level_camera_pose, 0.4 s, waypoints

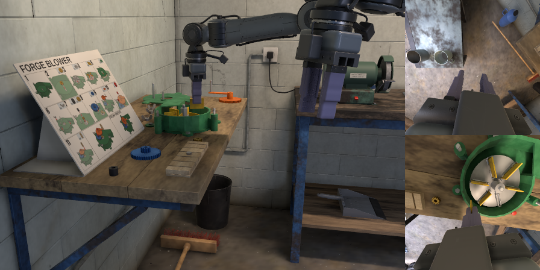R -20 261 1270, 0 100 0, -16 0 99, 2. L 188 145 635, -11 99 -5, -38 0 92, 39. Base. Camera 1217, 0 29 96, 100 0 0
R495565568500600500484500599002 L547536409489599495462500592039 B500500500

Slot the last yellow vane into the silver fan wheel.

R495569587501600500470500595000
